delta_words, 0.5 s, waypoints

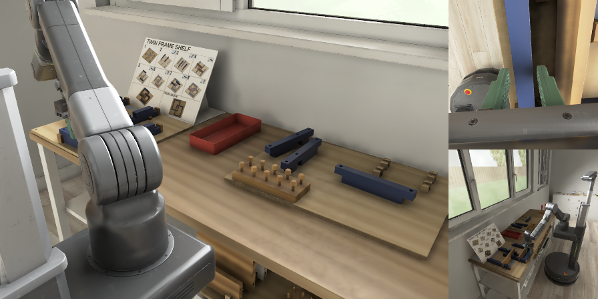R -480 539 1210, 0 100 1, 64 0 77, 34. Base. Camera 609, 0 44 90, 100 0 0

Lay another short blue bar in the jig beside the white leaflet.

R right 80 up 71 near 24 cw 1 open 4 B500500500
